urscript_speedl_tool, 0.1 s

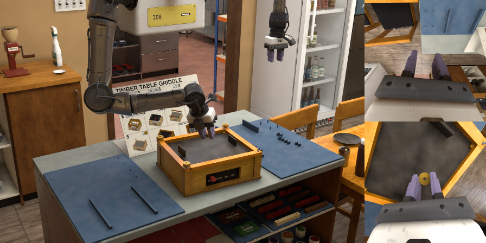R 95 671 1496, 31 93 20, 89 -22 -40, 23. L 430 511 1989, 0 100 0, -94 0 -33, 36. Base. Camera 846, 0 38 92, 100 0 0

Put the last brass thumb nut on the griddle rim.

speedl(in_tool([0.037, 0.174, 0.060, -0.08, 0.15, 0.70]), a=5) # right
rq_move(255) # right
speedl(in_tool([0.000, 0.000, 0.000, 0.00, 0.00, 0.00]), a=5) # left
rq_move(158) # left
set_base([0.000, 0.000, 0.00])
